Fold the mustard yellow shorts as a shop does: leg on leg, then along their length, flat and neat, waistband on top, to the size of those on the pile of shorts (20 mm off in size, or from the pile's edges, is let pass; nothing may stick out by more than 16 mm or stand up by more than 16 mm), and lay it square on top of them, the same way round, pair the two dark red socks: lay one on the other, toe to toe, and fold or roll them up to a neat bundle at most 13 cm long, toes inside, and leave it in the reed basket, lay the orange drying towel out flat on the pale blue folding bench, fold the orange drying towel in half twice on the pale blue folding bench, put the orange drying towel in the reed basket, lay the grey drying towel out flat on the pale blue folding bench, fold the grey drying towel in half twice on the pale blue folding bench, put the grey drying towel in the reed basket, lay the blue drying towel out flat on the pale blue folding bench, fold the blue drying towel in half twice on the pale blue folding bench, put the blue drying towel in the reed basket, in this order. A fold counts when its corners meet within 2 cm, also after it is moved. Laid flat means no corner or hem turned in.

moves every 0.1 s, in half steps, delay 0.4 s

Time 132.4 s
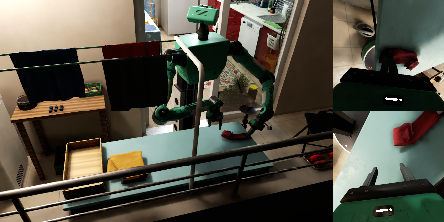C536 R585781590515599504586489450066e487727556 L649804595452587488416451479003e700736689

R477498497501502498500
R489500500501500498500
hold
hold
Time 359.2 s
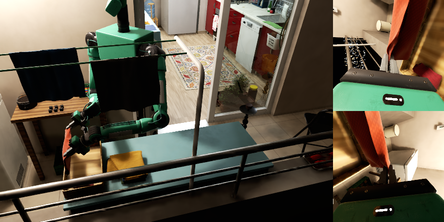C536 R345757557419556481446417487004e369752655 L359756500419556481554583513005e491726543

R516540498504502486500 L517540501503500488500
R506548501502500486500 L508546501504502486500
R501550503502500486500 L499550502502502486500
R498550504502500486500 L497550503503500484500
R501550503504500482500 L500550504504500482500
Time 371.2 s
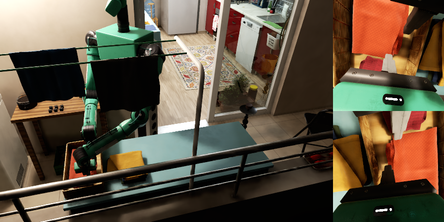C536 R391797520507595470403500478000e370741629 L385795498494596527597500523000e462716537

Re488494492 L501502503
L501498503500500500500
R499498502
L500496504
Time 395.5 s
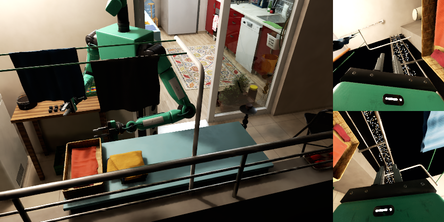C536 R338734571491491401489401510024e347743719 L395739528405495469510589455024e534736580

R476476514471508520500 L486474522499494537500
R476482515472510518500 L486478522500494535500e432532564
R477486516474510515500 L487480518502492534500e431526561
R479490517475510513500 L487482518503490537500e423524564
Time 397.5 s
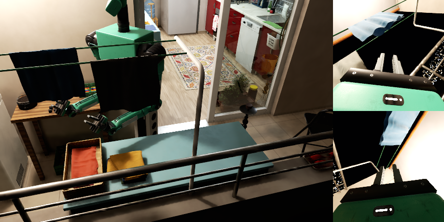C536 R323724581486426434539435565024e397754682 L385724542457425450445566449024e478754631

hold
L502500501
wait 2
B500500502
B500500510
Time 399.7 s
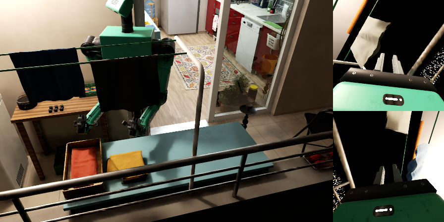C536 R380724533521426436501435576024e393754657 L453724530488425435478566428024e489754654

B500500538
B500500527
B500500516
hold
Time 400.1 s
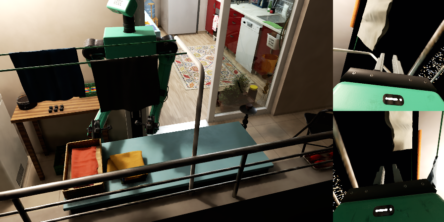C536 R407724524533426442486435575024e395754648 L479724535501425433493566425024e490754664

hold
R499488497495502496500 L499488497494498499500 B500500500
R500476491489504491500 L500476491486494496500
R501466483482504487500e516502459 L502468481481492494500
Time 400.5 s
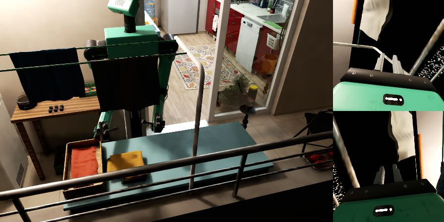C536 R419724522538426445479435573024e397754644 L490724539507425434499566425024e489754668

R500460480479506484500e506504448 L502460477475490493500
R501456478477506483500e505502445 L499456478473488492500e511500431
R500454480477508483500e506500442 L498454479473488492500e523498429
R500454480477508483500e515496441 L503456479474490495500e518496429
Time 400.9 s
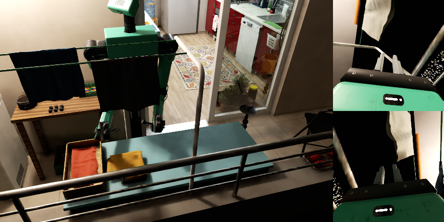C536 R419722520535423447478439576024e399754641 L490722538507422438502562422024e489754665

R502456481477506483500e516496439 L501456478474490495500e510492428
R500456480478506481500e512494438 L501456478473490492500e518488425
R497458481479506484500e516490439 L500458480475490493500e528486427
R499468487483506488500e518490453 L499468487480492496500e523488444
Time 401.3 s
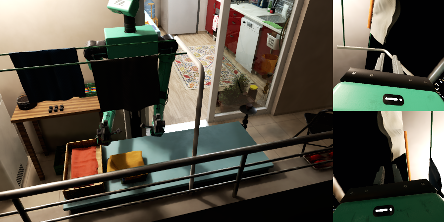C536 R419713515522411460476456586024e400755630 L490713533507411455512546412024e491754651

R501478494491504491500e516492470 L501478494488494497500
R500486500e509494484 L500488500495498498500
R500494504498500499500
L499498502500500500500
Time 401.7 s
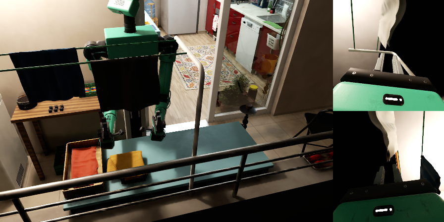C536 R419703510508403477476476594024e405753614 L490703527506403476521525405024e496752633

hold
hold
hold
R501490503 L500490504
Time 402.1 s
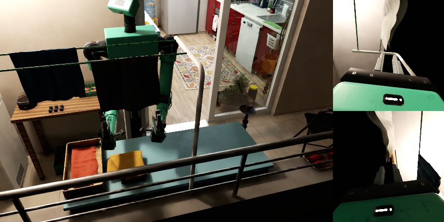C536 R419701509505402480477479595024e406752613 L490701527505402480523521405024e496751631

R504482502 L499482506
R507474503e490502493 L497476507
R509470504e479504493 L496470505
R507468503e485502494 L496466505
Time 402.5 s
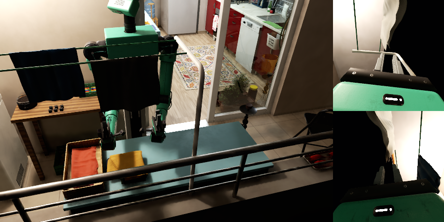C536 R419701509505402480477479595024e406752613 L490701526505402480523521405024e496751631

R507468503 L498468505
R507476503 L499476506
R505484502 L499486506
L498492504
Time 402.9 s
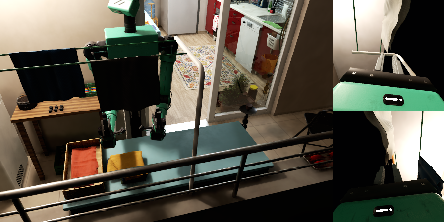C536 R421696509505402480477479595024e404752612 L489696527505402480523521405024e495751631

R501496503
hold
hold
R500494504 L501494503
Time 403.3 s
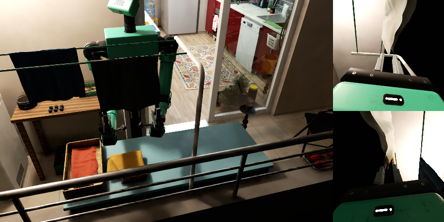C536 R422691509505402480477479595024e404752611 L489691528505402480523521405024e495751632

R501486503 L501486503
R501480503 L500480504
R501476503 L500476504
R501474503 L499474502
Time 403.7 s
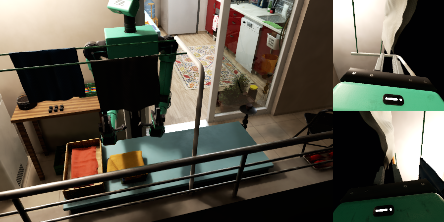C536 R422691509505402480477479595024e404752612 L489691527505402480523521405024e495751632

R500474504 L499474502
R501476503 L501474503
R501476503 L501476503
R501482503 L501482503e512500492
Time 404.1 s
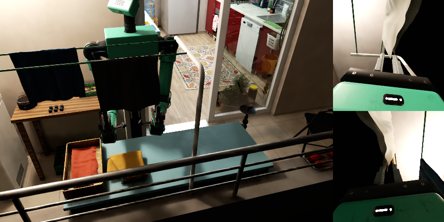C536 R422687509505402480477479595024e405752611 L489687528505402480523521405024e494751632

R500488504 L499488502e518500493
R500492504
hold
hold
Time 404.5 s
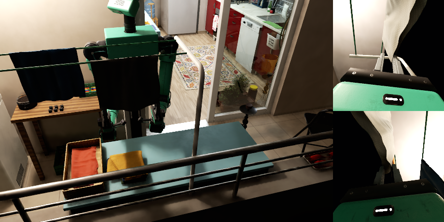C536 R422682509505402480477479595024e405752610 L489682527505402480523521405024e494751631

L500498504
hold
hold
hold
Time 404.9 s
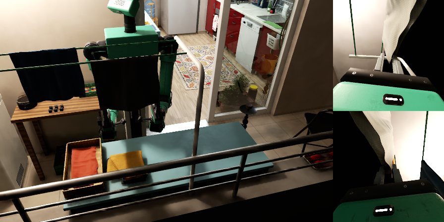C536 R422681509505402480477479595024e405752610 L489681527505402480523521405024e496751630

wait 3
R500498504502498501476 L498498504500498500476
R498500510 L496500509
R495500515 L495500515
R496498514 L497498512499500497500
hold
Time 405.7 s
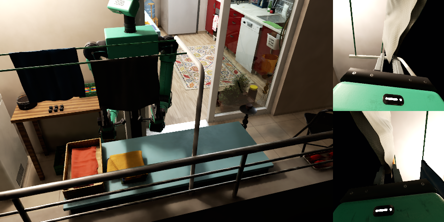C536 R422681509505402480477479595022e405752611 L489681527505402480523521405020e496751630

hold
hold
hold
hold
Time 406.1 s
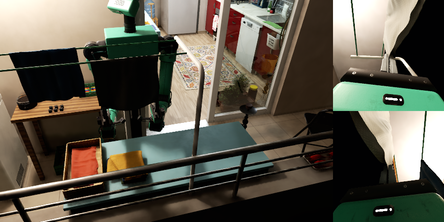C536 R421681511505402479476478595002e404752613 L488681529504402480524521405002e496751632

L500498504
hold
hold
hold
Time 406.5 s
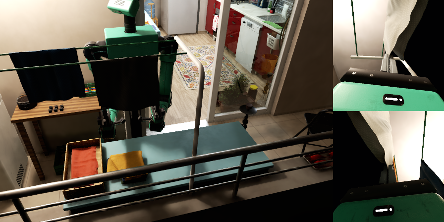C536 R422681511505402479476478595002e404752613 L488681529504402480524521405002e496751632

hold
hold
R499500513502500501500 L499498513502500501500
R496502524504500502500 L497500523505500502500
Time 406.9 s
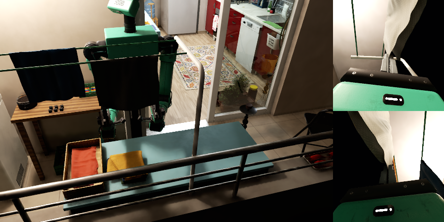C536 R422681511505402479476478595002e404752613 L488681529504402480524521405002e496751632

R493502536505502502500 L494502534507500503500
R491502544508502501500 L493502541507502503500
R490506546508500501500 L492504542507502503500
R492510542508500501500 L494504539507500503500
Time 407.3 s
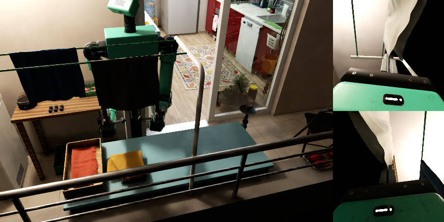C536 R421681511506402478476478595002e404753614 L488681530504402479524521405002e496752633

R492512532505500502500 L496504529507500503500
R496512520504500502500 L496502518
R496514509 L497500507
hold
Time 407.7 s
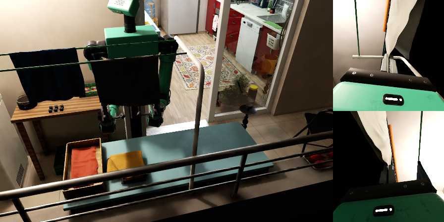C536 R420681521507404473477472593002e403754627 L486682539507404473523528407002e493754646

L499498502
hold
hold
hold
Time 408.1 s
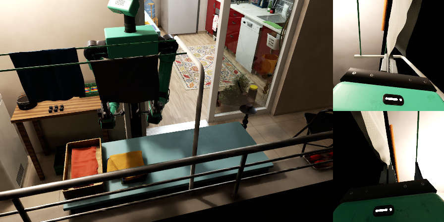C536 R419680524507405471478470593002e402754630 L486683542508405470522531407002e492754649

hold
R498516504 L497498501
hold
hold
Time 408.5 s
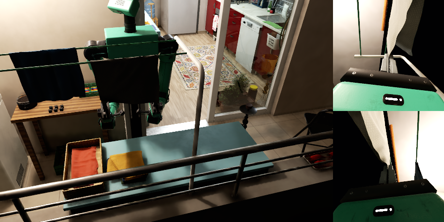C536 R419680524507405471478470593002e402754630 L486682542508405470522531407002e492754649

hold
hold
hold
hold
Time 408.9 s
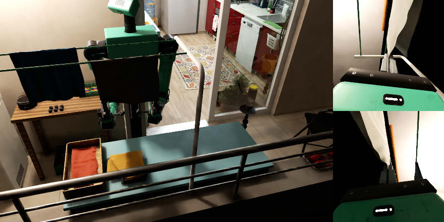C536 R419681524507405471478470593002e402754630 L486682542508405470522531407002e492754649

hold
hold
hold
hold
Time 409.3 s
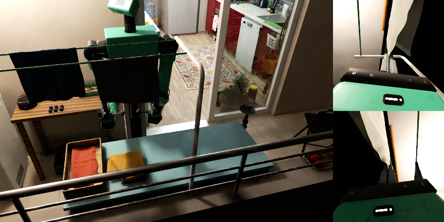C536 R419681524507405471478470593002e402754630 L486682542508405470522531407002e492754649

hold
hold
R498512495
R500508485500500500500
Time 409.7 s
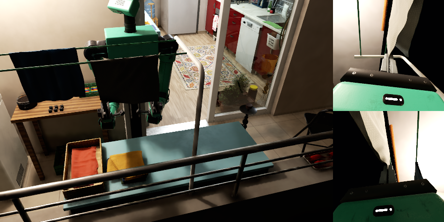C536 R419681524507405471478470593002e402754630 L486682542508405470522531407002e492754649

R502508481498500499500
R502504481 L499500502
R500502489499500497500
hold
hold
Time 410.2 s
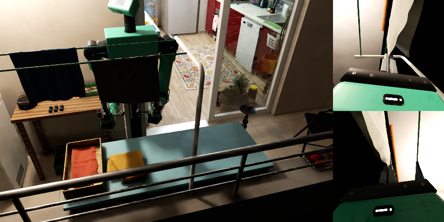C536 R419680522507404471478470593002e402754628 L486682542508405470522531407002e492754649

hold
hold
hold
hold
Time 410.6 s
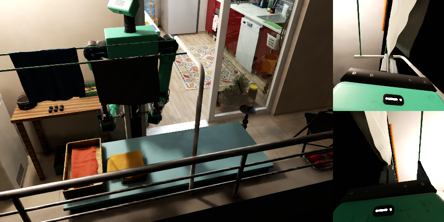C536 R420681519506404472477472593002e404754625 L486683542508405470522531407002e492754649

R499498506499500502511
R498496510497500501515
R498500510
R499506506
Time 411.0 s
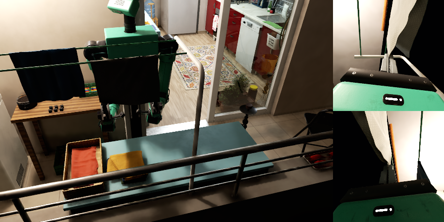C536 R420680520506404472477472593002e404754625 L486683542508405470522531407002e492754649

R500512504
R499512502
R499508502
hold
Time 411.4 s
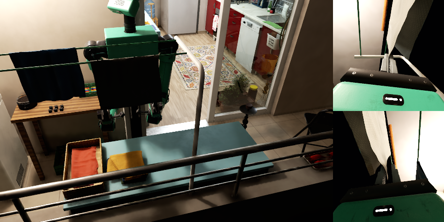C536 R419680521507404473477472593017e403754625 L485683542508405470522531407002e492754649

hold
hold
hold
hold
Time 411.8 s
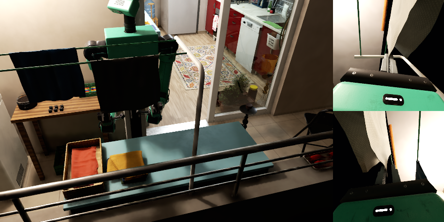C536 R419683521507404473477472593017e403754626 L486683542508405470522531407002e492754649

hold
hold
hold
hold
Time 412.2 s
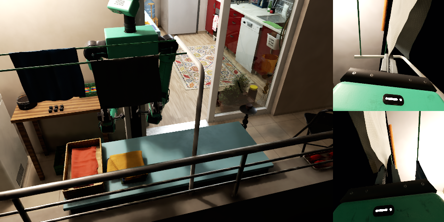C536 R419683521507404473477472593017e403754626 L486683542508405470522531407002e492754649

hold
hold
hold
hold
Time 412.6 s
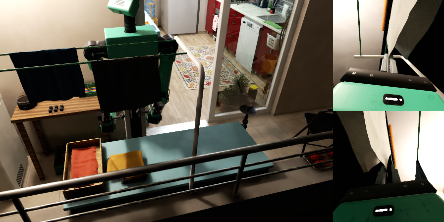C536 R419683521507404473477472593017e403754626 L486683542508405470522531407002e492754649

hold
hold
hold
hold
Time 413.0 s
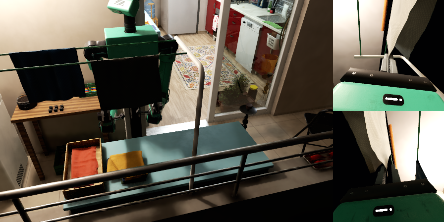C536 R419683521507404473477472593017e403754626 L486683542508405470522531407002e492754649

hold
hold
hold
hold
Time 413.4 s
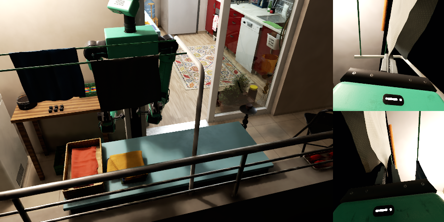C536 R419683521507404473477472593017e403754626 L486683542508405470522531407002e492754649

hold
hold
hold
hold
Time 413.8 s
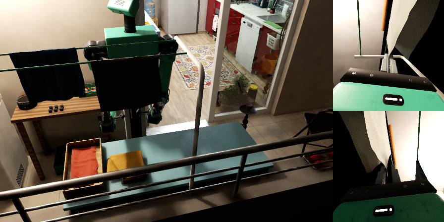C536 R419683521507404473477472593017e403754626 L486683542508405470522531407002e492754649

hold
hold
hold
hold
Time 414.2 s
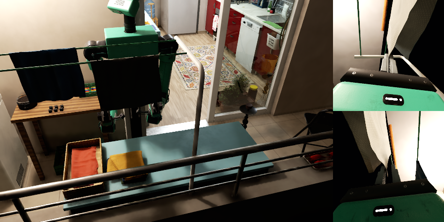C536 R419683521507404473477472593017e403754626 L486683542508405470522531407002e492754649

hold
hold
hold
hold
